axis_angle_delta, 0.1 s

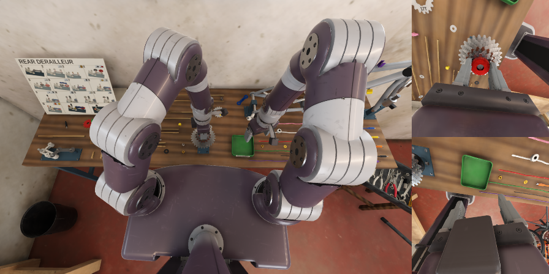R 332 -194 977, -1 1 -100, 39 -92 -1, 79. L 352 34 937, 0 0 -100, -99 -15 0, 40. Base. Camera 1 2 1667, 41 2 -91, 5 -100 0

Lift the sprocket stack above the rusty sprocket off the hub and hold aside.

right position: 0.0 0.0 0.0
left position: 0.1 0.0 0.0; rotation: 0.00 0.00 1.00 22.7; gripper: 2.7
base: 0.0 0.0 0.0
